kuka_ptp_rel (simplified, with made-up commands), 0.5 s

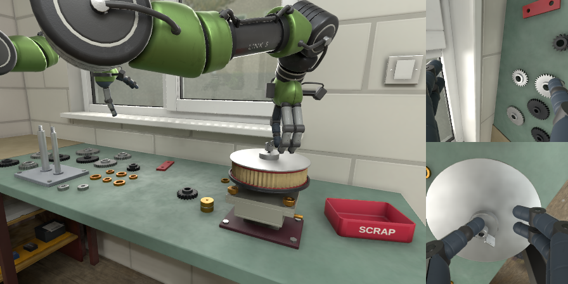R joints 34 -8 111 36 -85 118, 412 -367 205, 0 0 -100, -86 -51 0, 35, tips 0 -24 144, 12 28 146, -12 28 146. L joints 5 2 112 -1 -111 -6, 563 259 288, 69 2 -72, -72 1 -69, 126, tips 0 75 145, 12 -74 147, -12 -74 147. Torso joints 823. Base. Camera -120 -441 315, 89 41 -21, 42 -91 2

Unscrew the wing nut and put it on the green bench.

R: PTP_REL {A1 -1.73, A2 -4.50, A3 3.96, A4 -0.46, A5 1.41, A6 1.10}
R: GRIP(40.8)
R: SET_thumb({thumb_x 0.0, thumb_y -2.3, thumb_z 0.5})
L: PTP_REL {A1 -0.19, A2 -0.08, A3 0.17, A4 -0.08, A5 -0.06, A6 0.16}
SET_base({forward 0.3, left 0.1, turn_left 0.04})
